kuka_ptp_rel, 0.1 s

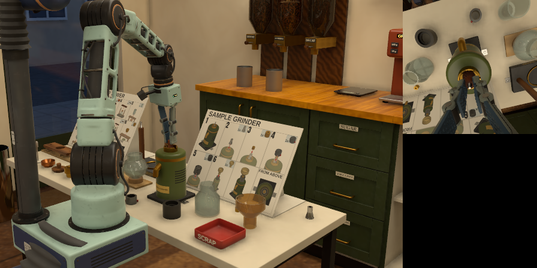R joints -46 17 -21 100 3 57 24, 472 220 218, 14 0 -99, -1 100 0, 14. Torso joints 245. Base. Camera -605 -959 656, 70 67 -26, 69 -72 0

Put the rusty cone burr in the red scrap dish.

PTP_REL {A1 -0.04, A2 -0.40, A3 -0.02, A4 -0.54, A5 -0.19, A6 0.89, A7 0.11}
GRIP(9.1)
